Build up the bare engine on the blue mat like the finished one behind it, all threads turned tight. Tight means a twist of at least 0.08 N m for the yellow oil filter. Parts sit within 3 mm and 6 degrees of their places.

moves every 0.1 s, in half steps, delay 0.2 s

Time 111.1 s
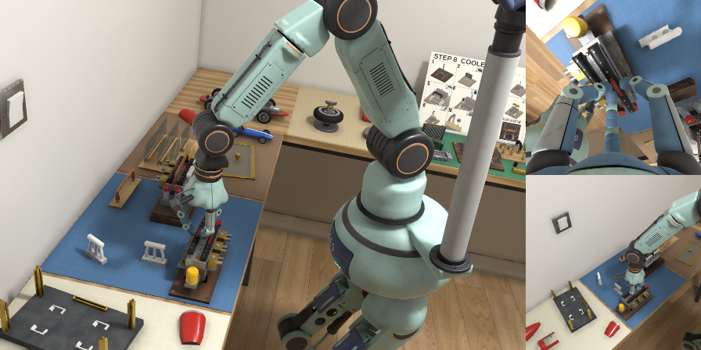C532 R493690484500600500464500593008t500489645i517509646m494500645e548561501

R500508500
R502508501
R500508500
hold
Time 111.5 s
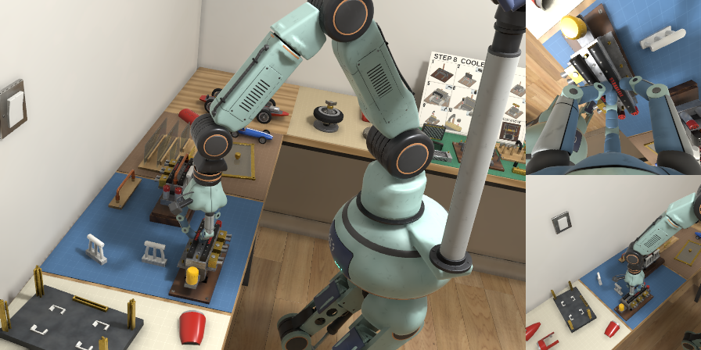C532 R493692484500600500463500593008t500489644i517509646m494500645e546562501

R500502500
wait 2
Rt500503499i493496497m506499497
R500500500t500500501i499500500m501500500
Rt500498500i502501500m498501500
Rt500496500i503502500m496502500
Rt500496499i504502499m496503499
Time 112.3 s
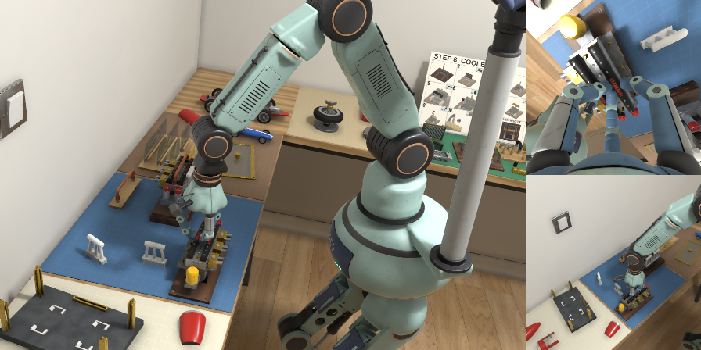C532 R493692484500600500463500593010t500488645i518510647m493500645e546562501

Rm497502500
R500498500i501500500
R500488500i497498500
R499474502500498500500t500497501i497499501m494504501
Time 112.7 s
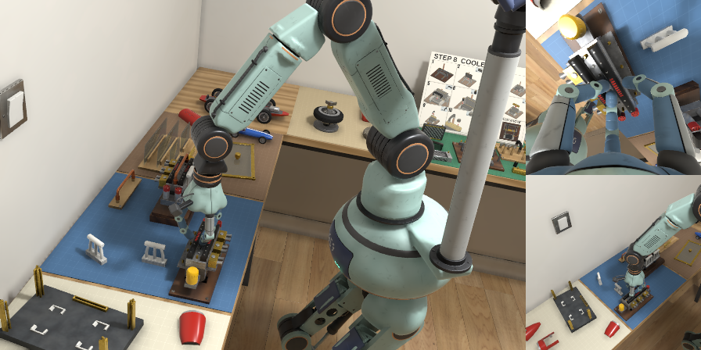C532 R493692484500600500463500593018t500484644i521512646m490502645e546562501

R489456513500492500500t500496501m492507501
R474446531500484500500t500495501
R456460553500476500500t500496501m495505501
R441486571500470500500
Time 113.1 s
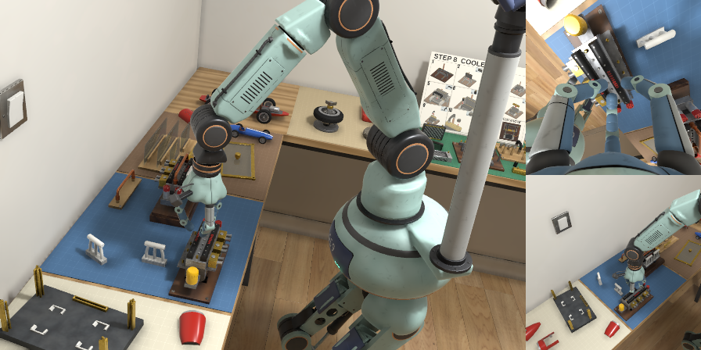C532 R490684487500600500458500591024t500481645i519511647m483508646e550559503

R432504580503466499500t500499501m499502501
R429510581503466499500
R429510581502466501500
R431508582499466502500i501500500
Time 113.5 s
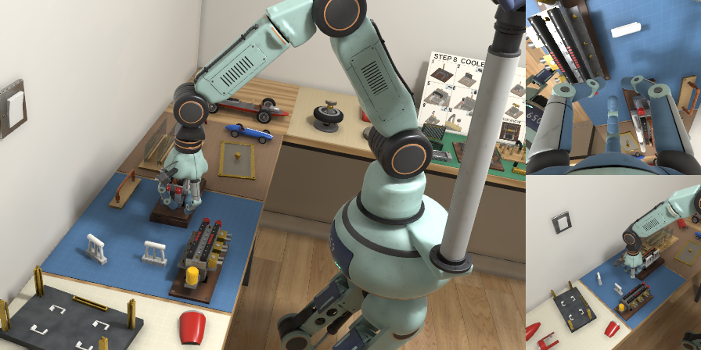C532 R477683503501600500438501578027t500478646i519511647m481511647e543563509

R432508580499468502500
R432508580502468501500
R432510580502466501500
R432510580502466501500
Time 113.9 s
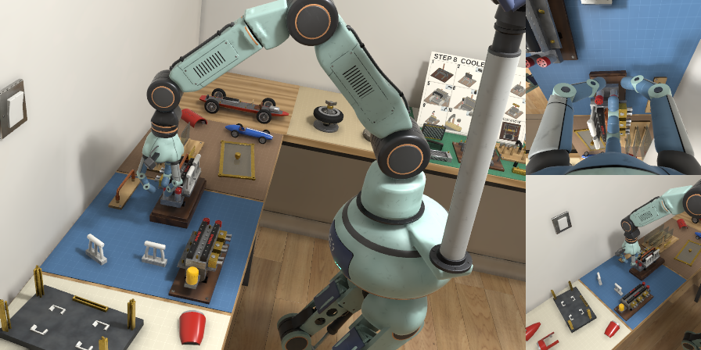C532 R462685520501600499420501560028t500478647i519511647m481511647e533571516

R432510580501468503500
R432510580501468503500
R432514580502466501500
R433522576502466501500
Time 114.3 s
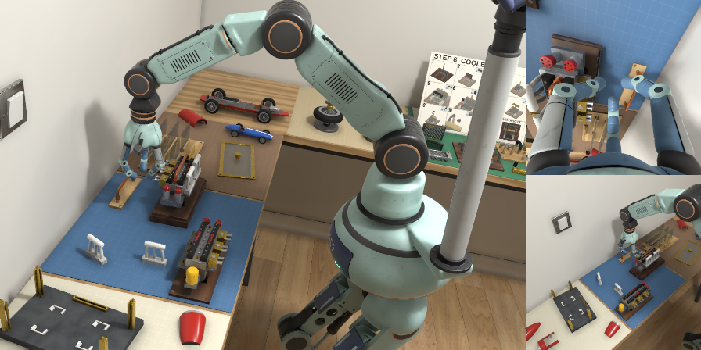C532 R447687538500600500408500539028t500478647i519511647m481511647e523584525

R448536558502472501500
R469548534501480503500
R486544516499488502500
R496528505
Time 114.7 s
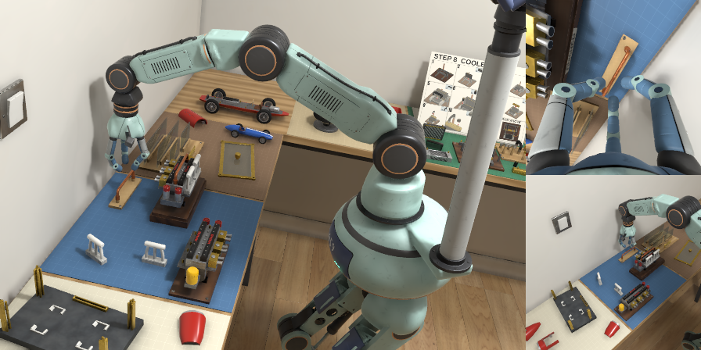C532 R436694550501600500402501519028t500478647i519511647m481511647e516600532

R498514499
R501508498
hold
R500500500
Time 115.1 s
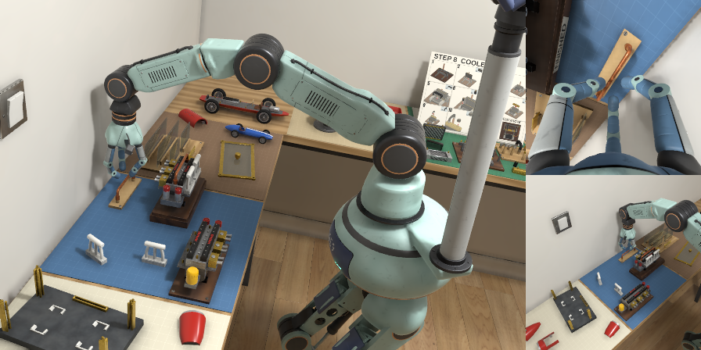C532 R436699551500600500401500517028t500478647i519511647m481511647e514603532

hold
hold
R500512500
R500524500
R500526500
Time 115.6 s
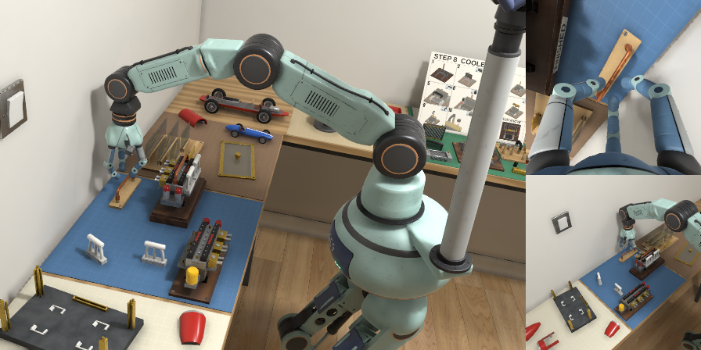C532 R436700551500600500401500517028t500478647i519511647m481511647e514603532

R500520500
R501512498
hold
hold
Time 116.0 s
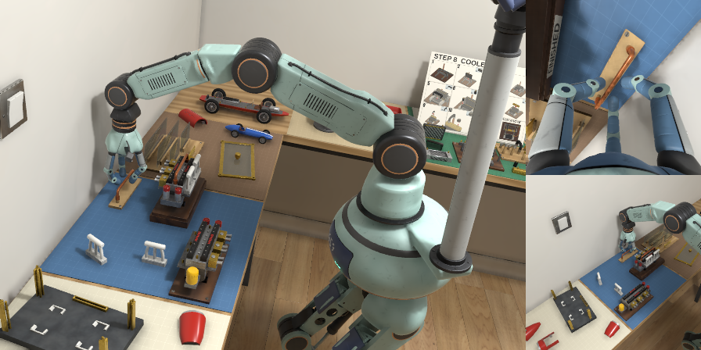C532 R436704551500600500401500517028t500478647i519511647m481511647e513606533

Rt500505500i495498500m505497500
hold
Rt500505500i495497500m505497500
Rt500505500i495497500m505497500
Rt500505500i495497500m505497500
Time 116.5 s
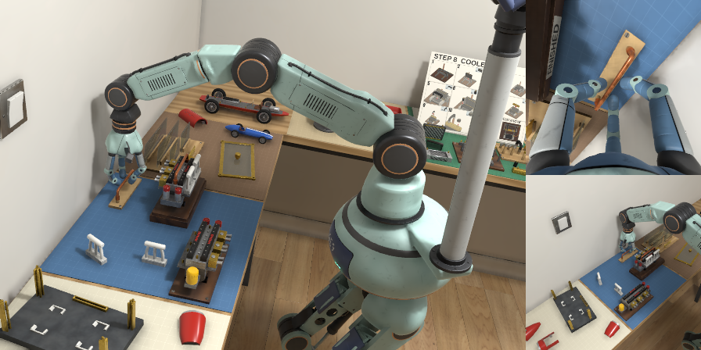C532 R436704551500600500401500517020t500483647i516509647m485509647e513605533

Rt500505500i494497499m505497499
Rt500500499i494497499m506497499
Rt500499499i499499499m505496499
Rt500503499i498498499m501498499
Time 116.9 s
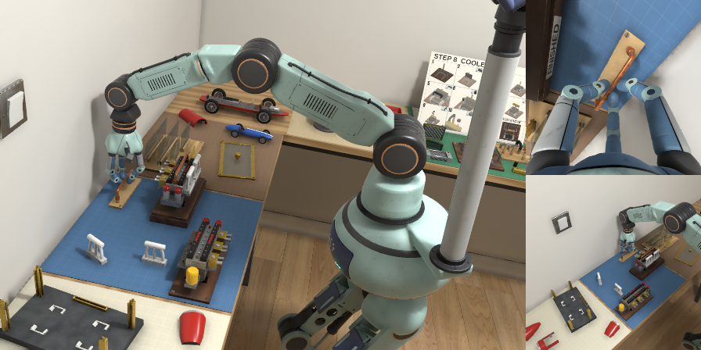C532 R436704551500600500401500517010t500486647i511507647m489507647e513605533

Rt500507498i495496497m504497497
Rt500509497i493495496m505496496
hold
hold
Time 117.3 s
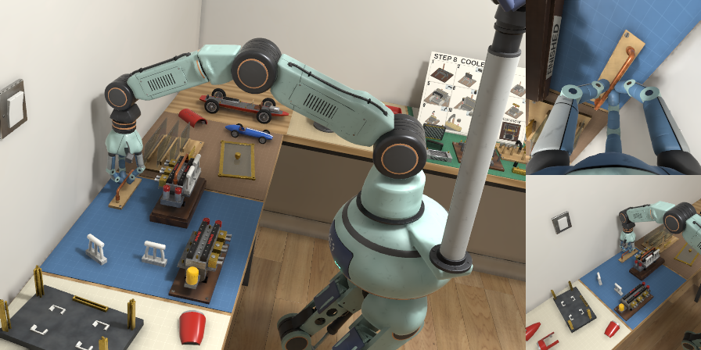C532 R436704551500600500401500517006t500486647i508506646m493506646e513605533

R500492500
R500482500
R500476500
R500470500
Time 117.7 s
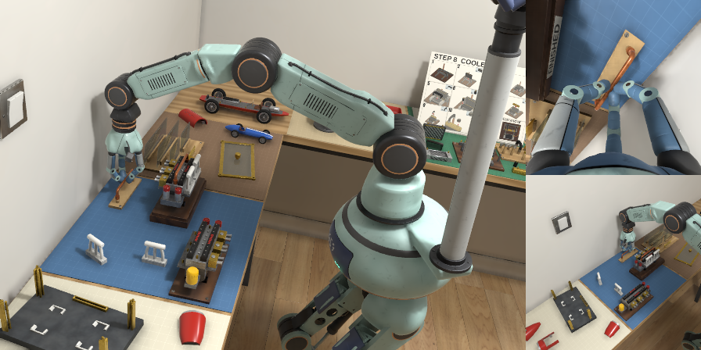C532 R436702551500600500401500517005t500487647i507505646m493505646e514604532

R500448500
R502426501
R508412494
R517408483
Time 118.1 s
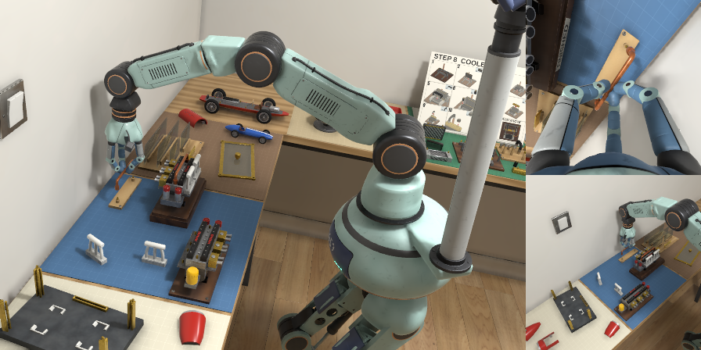C532 R436691551500600500401500517005t500487647i507505646m493505646e516599532

R533422461
R551448439
R562468424
R568482420
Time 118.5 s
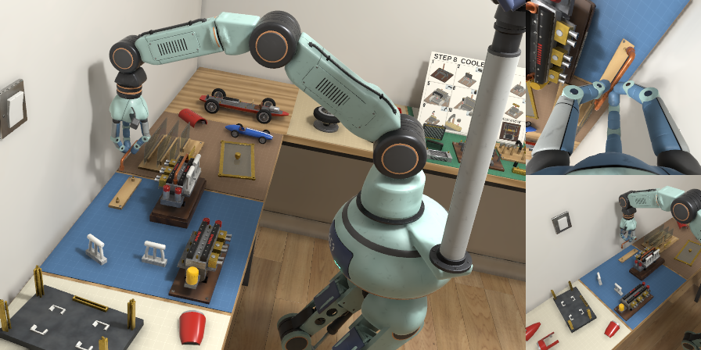C532 R442675543500600500401500517005t500487647i507505646m493505646e524584527

R570488421
R568490422
R568490420
R568490420
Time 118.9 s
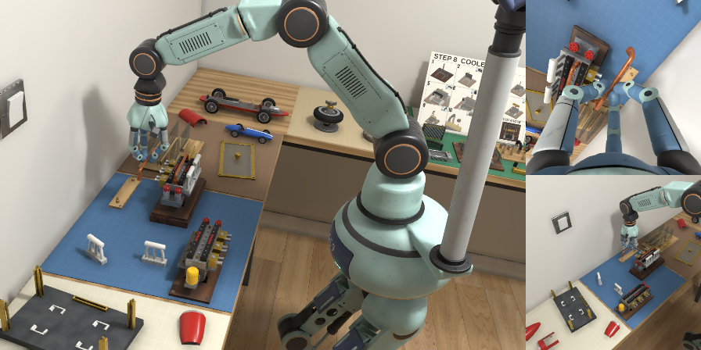C532 R457672526500600500401500517005t500487647i507505646m493505646e535569518

R568488420
R570488421
R568488422
R568490422
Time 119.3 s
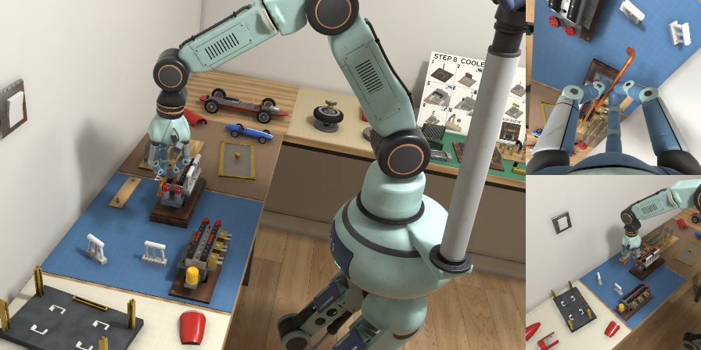C532 R472670508500600500401500517005t500487647i507505646m493505646e547560511

R568492420
R568496422
R559520429498502499500
R548548442
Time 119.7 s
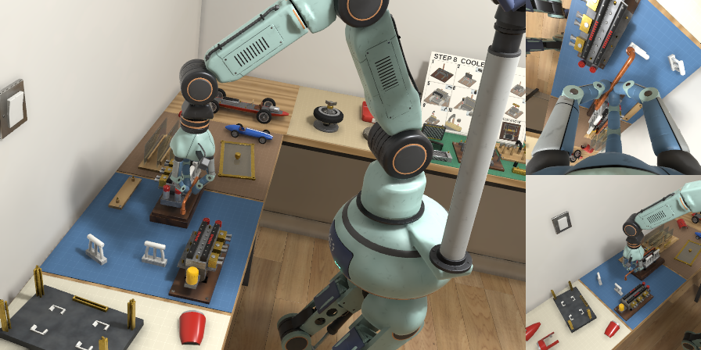C532 R487668491500600501401500517005t500487647i507505646m493505646e557554506

R529564466
R511562487
R503546499
R499524502
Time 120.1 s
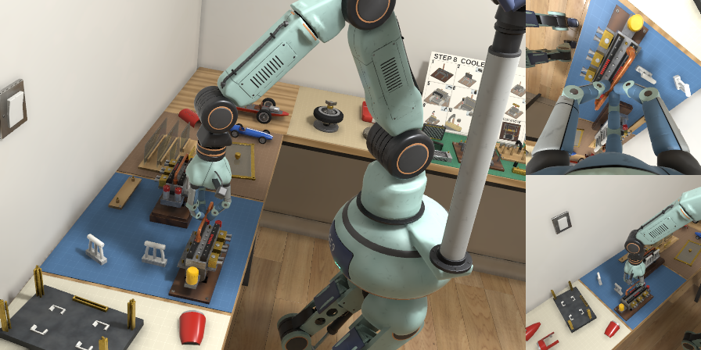C532 R494680483500600500402500518004t500487647i507505646m493505646e554556503

R499512502
R498506499
hold
R500500500
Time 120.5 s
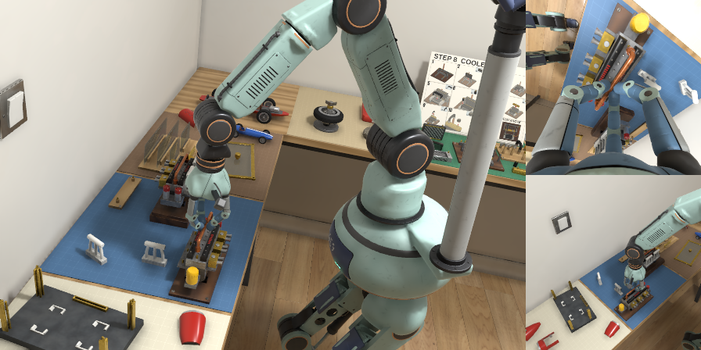C532 R494683483500600500402500518004t500487647i507505646m493505646e552558502

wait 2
R501506498503500499500
R501510496504500499500
R499512496504500499500
R500510500
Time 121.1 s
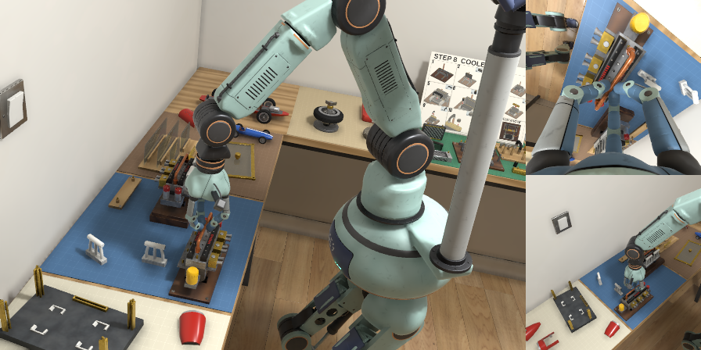C532 R494684483501600501402500518004t500487647i507505646m493505646e551558501

R499510502
R500508500
R500508500
R500508500
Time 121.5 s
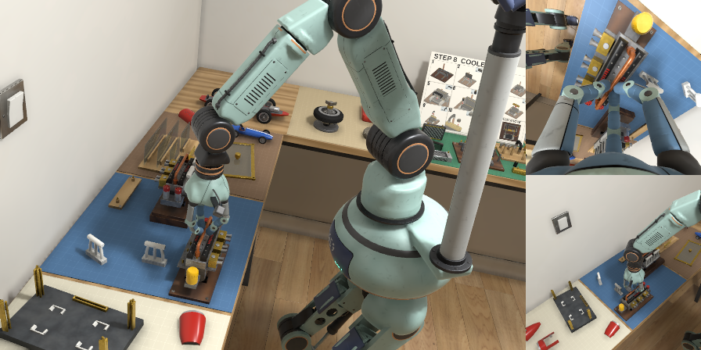C532 R494687483501600502402500518004t500487647i507505645m493505645e549559501

R500508500
R500508500
hold
hold
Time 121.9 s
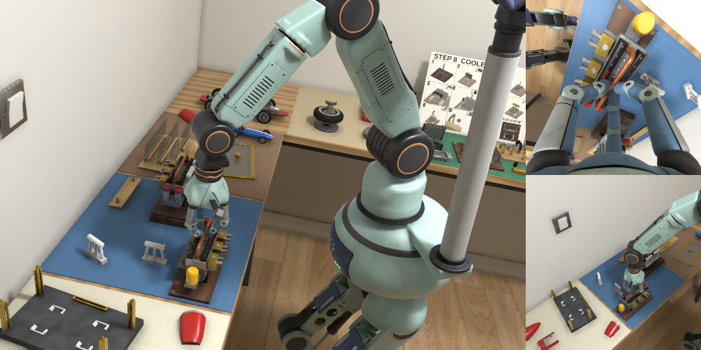C532 R494688483501600502402500518004t500487647i506505645m493505645e549560500

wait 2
Rt500505498i497497498m503497498
R500498500t500502499i499499499m501499499
Rt500499500i501501500m499501500
Rt500497500i503501500m497501500
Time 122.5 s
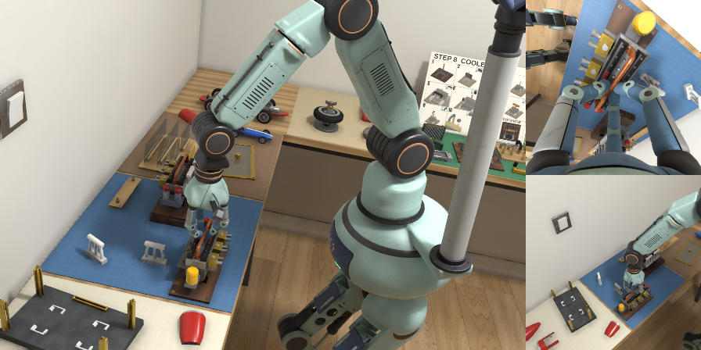C532 R494689483501600502402500518004t500486647i506505645m494505645e549560500

Rt500495500i504502500m495502500
Rt500495499i507503500m493503500
Rt500498499i506502501m494502501
R500488500
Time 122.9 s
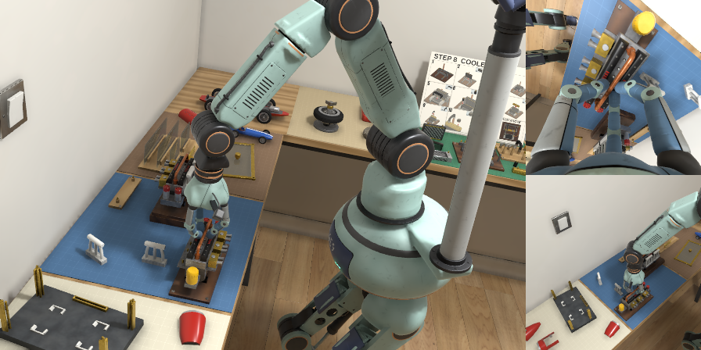C532 R494688483501600502402500518012t500482647i509507645m490507645e549560500

R500474500500498500500t500497500i506502501m494502501
R483468500500490500500t500494501i508504501m492504501
R462472499500478500500t500494500
R442486501500468500500
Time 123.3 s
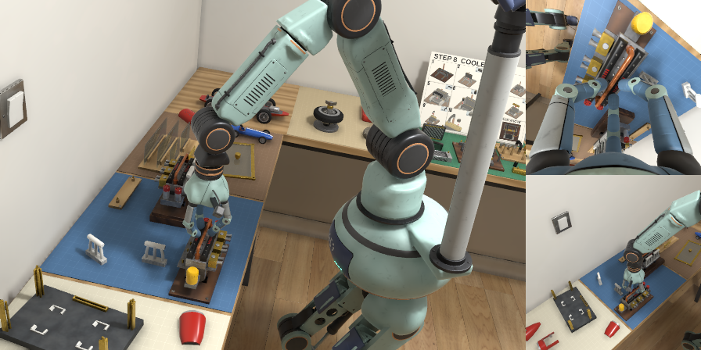C532 R493685483500600502401500516023t500479646i516509646m484509646e550559501

R430504499500464500500i502501500
R424514499498462499500
R424516499498460499500
R423516501500460500500
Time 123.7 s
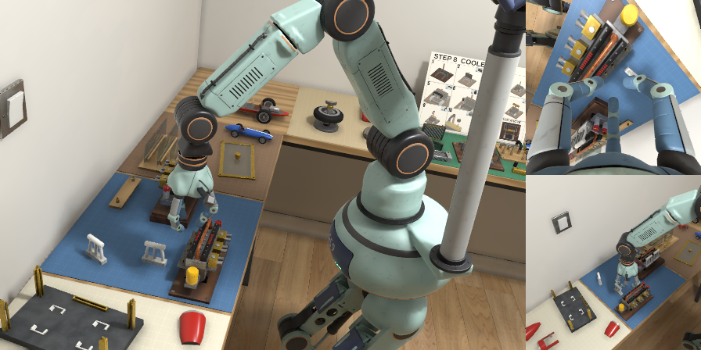C532 R480683483500600502400500493034t500475646i522513647m478513647e543564500

R424516499500462500500
R426516500499462502500
R426516500499462502500
R426514500499462502500
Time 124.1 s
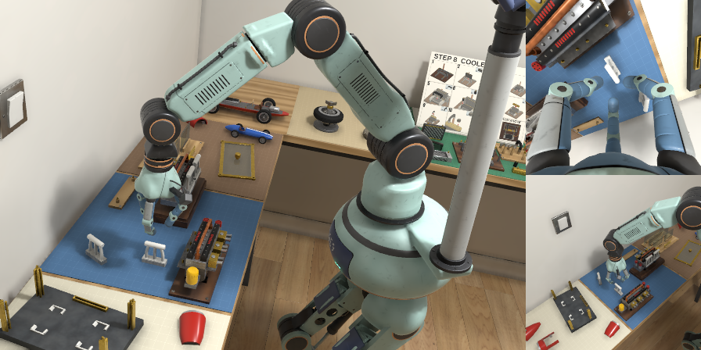C532 R464686483501600501407501464035t500475646i522513647m478513647e532575499

R424514499499462502500
R424516499500462500500
R426516500500464500500
R434518500499466502500
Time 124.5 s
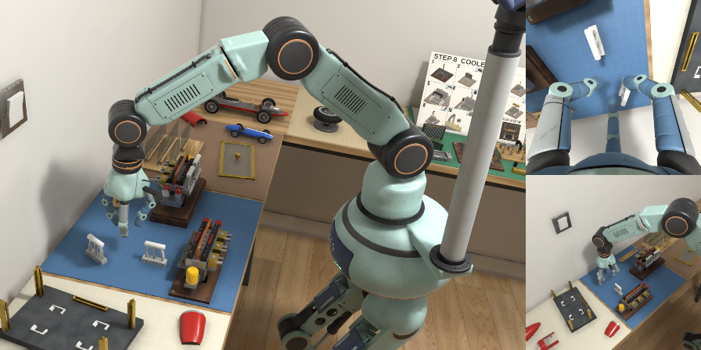C532 R448690482500600501421501439035t500475646i522513647m478513647e522588499

R445518500499470502500
R466518499499480502500
R486518497499492502500
R496512499
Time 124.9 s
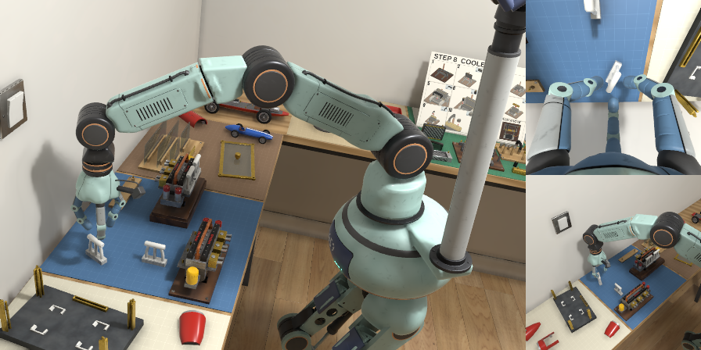C532 R435694483501600500438501422035t500475646i522513647m478513647e515602499

R500508500
hold
hold
hold
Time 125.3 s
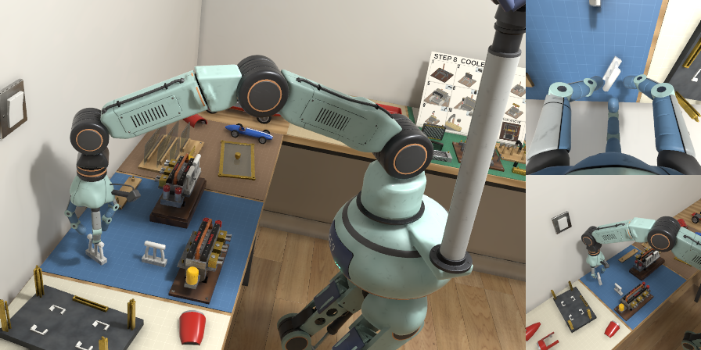C532 R434696482500600500439500421035t500475646i522513647m478513647e514604499

R501514498500498500500
R501526498
R501530498
R500522500
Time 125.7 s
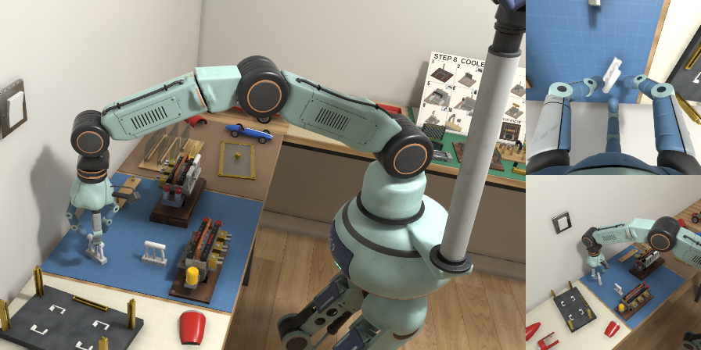C532 R434699482500600500440500420035t500475646i522513647m478513647e514605498

hold
R500504500
Rt500504501i495497500m505497500
hold
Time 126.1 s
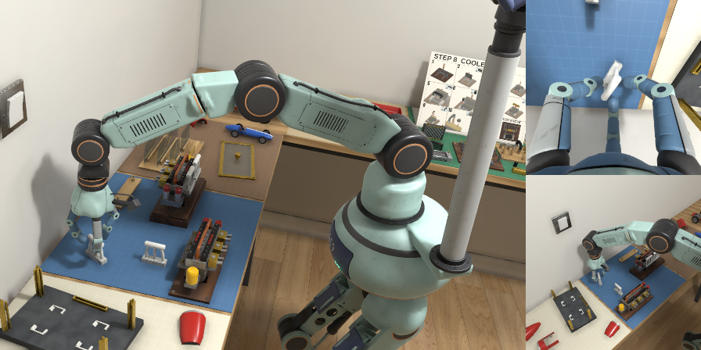C532 R434702482500600500440500420035t500475646i522513647m478513647e513606498

Rt500505500i495497500m505497500
Rt500506500i495497500m505497500
Rt500506500i495497500m505497500
Rt500506500i495497500m505497500
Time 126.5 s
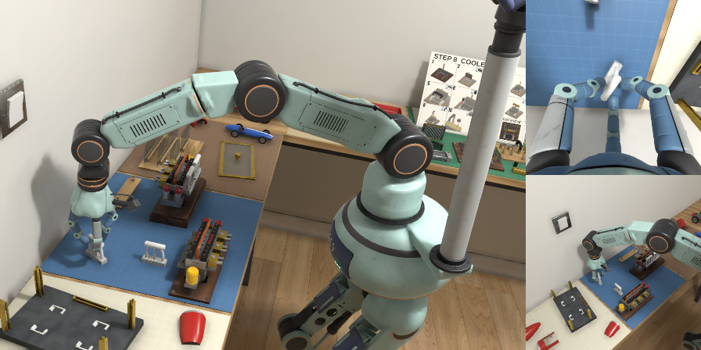C532 R434702482500600500440500420023t500480647i516510647m483510647e513606498

Rt500501499i495497499m506497499
Ri494496499m506496499
Ri494496499m506496499
Rm505496499
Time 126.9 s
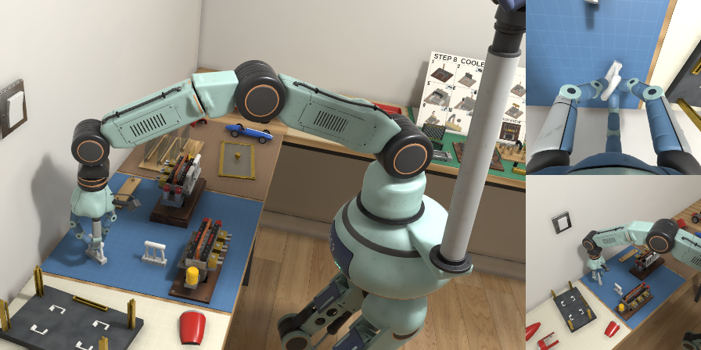C532 R434702482500600500440500420014t500482647i511507647m489507647e513606498

Ri495496499m505496499
Rt500502499i500499499m505496499
Rt500505498i496497497m504497497
Rt500509496i492494494m508494494
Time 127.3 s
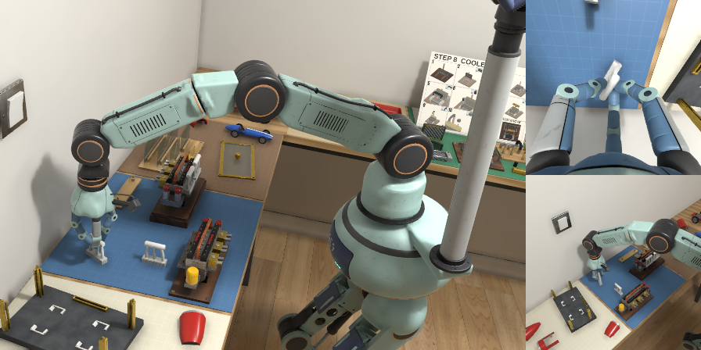C532 R434702482500600500440500420009t500480647i508505647m493505647e513606498

Rt500513494i486491491m512491490
hold
hold
hold
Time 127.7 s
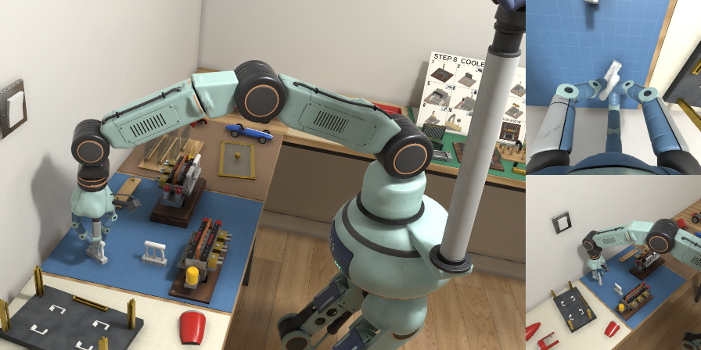C532 R434702482500600500440500420006t500481647i506504645m495504645e513606498

R500486500
R502472501
R508456503500508500500
R516448503500516500500
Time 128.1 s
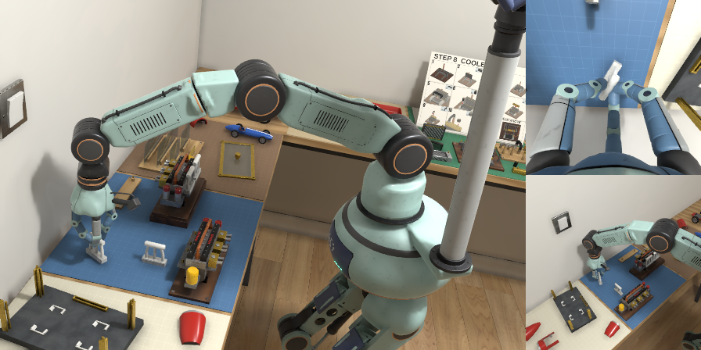C532 R434699482500600500440500420006t500481647i506504645m494504645e514605498

R528448505500526500500
R544456509500534500500
R554468510500536500500
R559478512499536497500
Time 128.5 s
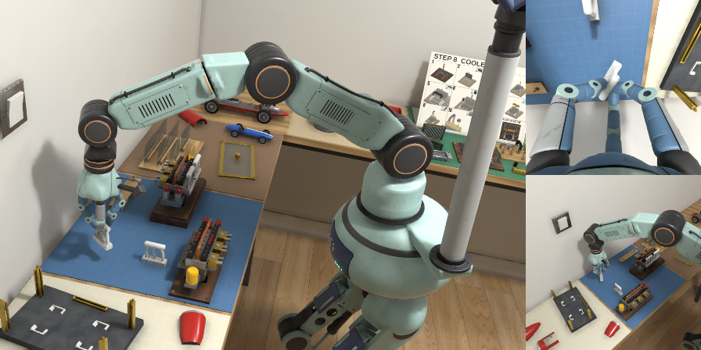C532 R440689483499600500426500432006t500481647i506504645m494504645e519592499

R563486514499536497500
R563490514500536500500
R564490512500536500500
R564490512501536498500
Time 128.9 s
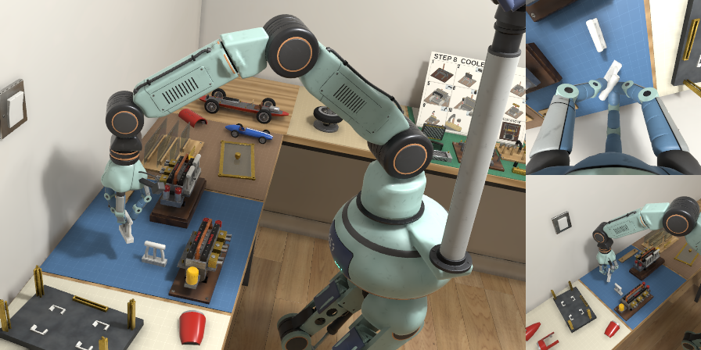C532 R453685486499600500411499455006t500481647i506504645m494504645e528579501

R564490512501536498500
R564492512500536500500
R563492514498536499500
R563490514499536497500
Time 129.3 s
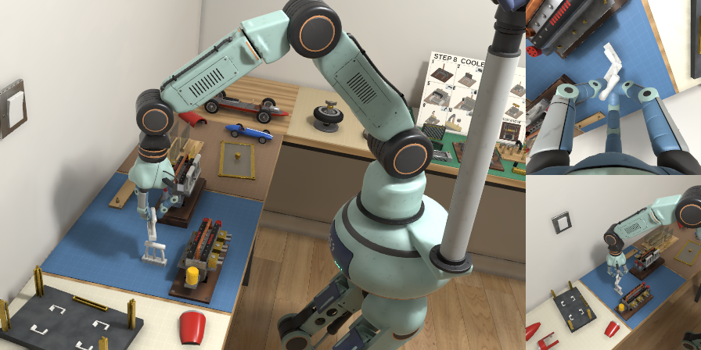C532 R467683489499600500402499480006t500481647i506504645m494504645e537569503

R563490514501536498500
R560492510501534498500
R552496510500530500500
R538504507500524500500
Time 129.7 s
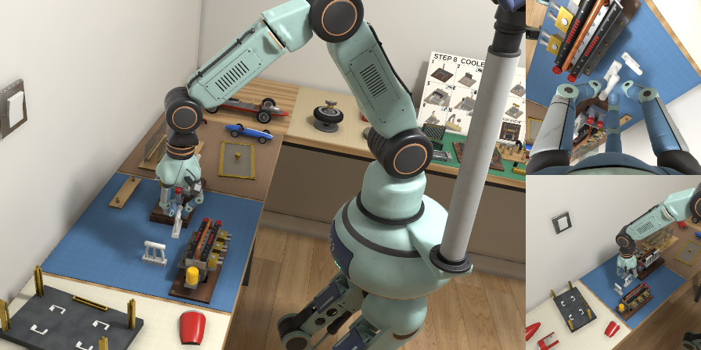C532 R480682491500600500400500507006t500481647i506504645m494504645e546561505

R520510505501514498500
R508512503501506498500
R500510500
hold
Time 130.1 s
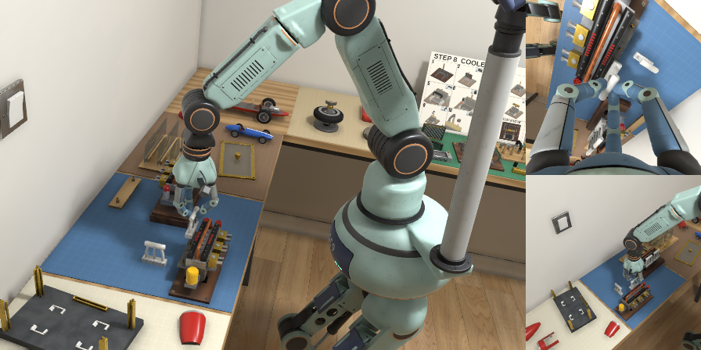C532 R486683492500600500402500519006t500481647i506504645m494504645e548560505

R500502500
hold
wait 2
R501500498499498496500
R503502497498496493500
